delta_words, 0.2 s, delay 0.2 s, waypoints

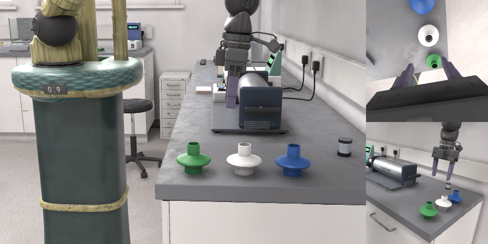R 109 203 974, -9 100 1, -7 0 -100, 68. Camera 1258, 0 26 97, 100 1 0

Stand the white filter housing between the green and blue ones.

done
